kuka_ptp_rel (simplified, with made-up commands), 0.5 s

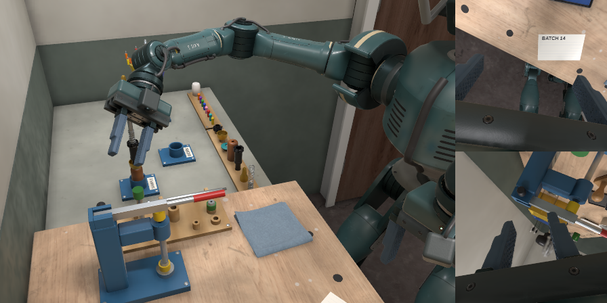R joints 100 54 -92 77 -52 44 -83, 648 -230 1035, 57 66 -48, -76 22 -61, 40. L joints 126 46 -107 98 -64 97 -130, 443 224 1030, 0 0 -100, 0 -100 0, 110. Torso joints 287. Base. Camera 824 343 1440, -46 -68 -57, -83 55 1

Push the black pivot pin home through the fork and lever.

R: PTP_REL {A1 0.14, A2 0.53, A3 0.03, A4 0.67, A5 -0.41, A6 -0.19, A7 0.01}
L: PTP_REL {A1 0.04, A2 0.02, A3 0.01, A4 0.07, A5 0.01, A6 0.00, A7 0.05}
